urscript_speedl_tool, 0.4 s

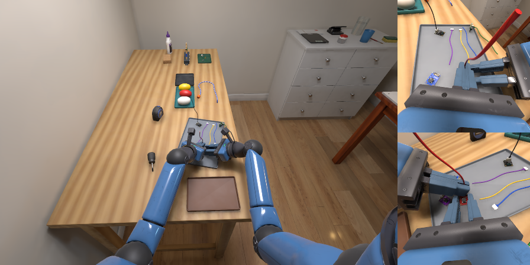R 38 685 556, -76 51 40, 47 0 88, 21. L 14 670 570, 40 54 74, 87 3 -49, 1. Camera 707, 0 72 70, 100 0 0

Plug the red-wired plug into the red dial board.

speedl(in_tool([0.000, 0.000, 0.000, 0.00, 0.00, 0.00]), a=5) # right
rq_move(255) # right
speedl(in_tool([-0.005, -0.001, 0.000, -0.25, 0.03, 0.15]), a=5) # left
rq_move(254) # left
